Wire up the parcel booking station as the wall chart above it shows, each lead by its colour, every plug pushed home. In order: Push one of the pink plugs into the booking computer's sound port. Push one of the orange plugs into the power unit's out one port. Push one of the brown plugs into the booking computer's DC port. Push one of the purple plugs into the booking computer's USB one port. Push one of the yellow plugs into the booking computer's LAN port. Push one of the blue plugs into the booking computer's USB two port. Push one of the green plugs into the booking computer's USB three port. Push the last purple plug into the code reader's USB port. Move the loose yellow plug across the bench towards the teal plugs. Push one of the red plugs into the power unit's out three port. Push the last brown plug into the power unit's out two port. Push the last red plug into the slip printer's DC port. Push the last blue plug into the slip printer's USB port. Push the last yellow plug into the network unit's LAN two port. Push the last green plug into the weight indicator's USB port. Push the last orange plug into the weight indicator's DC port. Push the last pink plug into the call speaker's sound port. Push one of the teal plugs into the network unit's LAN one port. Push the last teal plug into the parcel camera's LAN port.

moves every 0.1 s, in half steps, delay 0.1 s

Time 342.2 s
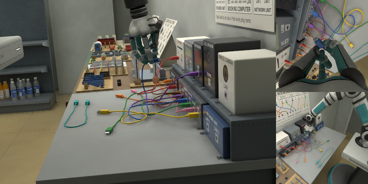C514 R506546586522598504405520523030t500528600i514496649m512517647r488517647l486496649e419422555

R517498630493472491500
R518498630496482494500
R518498632497488497500
R519500629497488497500
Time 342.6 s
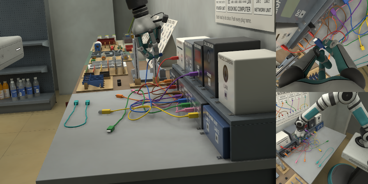C514 R510546615527596503404527502030t500528600i515495649m512517647r488517647l486496649e422431568

R526520607497488497500
R529542577498488495500
R528556526500492496500
R520552487501496498500
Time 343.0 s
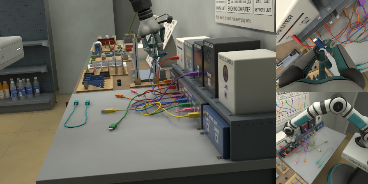C514 R516552635529596502404529493030t500528600i515495649m512517647r488517647l486496649e428444578

R512532477501498498500
hold
hold
hold
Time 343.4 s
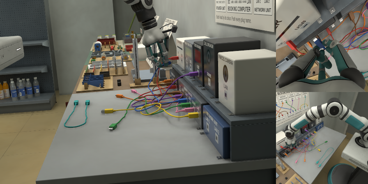C514 R518558633529596502405529492030t500528600i515495649m512517647r488517647l486496649e430446578

hold
hold
hold
hold
R518498499501508498500
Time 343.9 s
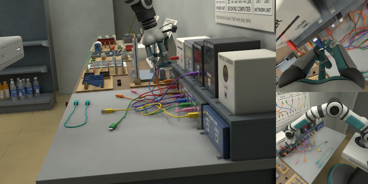C514 R518558633529596502405529492030t500528600i515495649m512517647r488517647l486496649e430446578

R536500502502514496500
R538500502501512498500
R528498500
R513496499
